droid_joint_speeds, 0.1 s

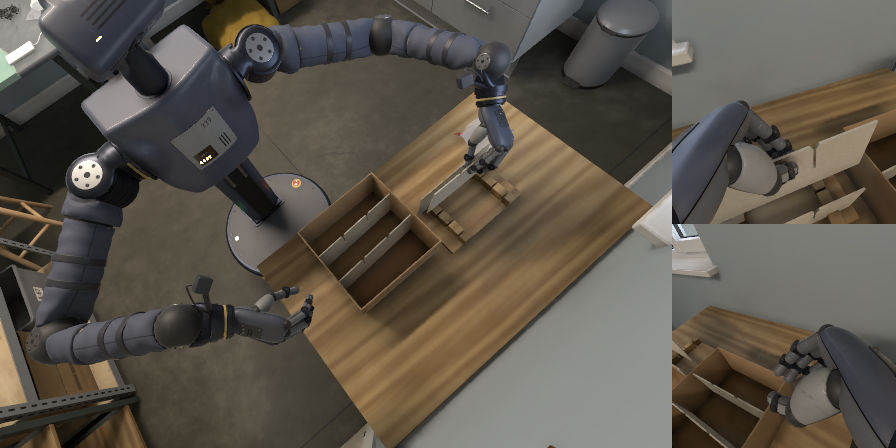R joints 76 56 -66 112 86 -45 61, 542 -87 279, -10 74 -67, 99 16 2, 18, tips 15 30 124, 21 63 125, 4 63 125, -12 64 122, -28 66 109. L joints 50 64 -31 78 101 -68 2, 594 397 216, -2 -53 -85, -99 14 -7, 0, tips 15 -38 124, 21 -52 126, 4 -53 125, -12 -51 121, -28 -50 110. Torso joints 594. Base. Camera 716 -26 924, -34 14 -93, 69 71 -14

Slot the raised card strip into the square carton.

[-0.05, -0.15, 0.00, 0.11, -0.50, 0.22, 0.72, 0.82, 0.000, 0.000, 0.000, 0.000, 0.000, 0.000, 0.000, 0.000, 0.000, 0.000, 0.000, 0.000, 0.000, 0.000, 0.000, -0.04, -0.04, 0.05, 0.10, 0.49, 0.11, 0.31, 1.00, 0.000, 0.000, 0.000, 0.000, 0.000, 0.000, 0.000, 0.000, 0.000, 0.000, 0.000, 0.000, 0.000, 0.000, 0.000, 0.002, 0.000, 0.000, 0.00]
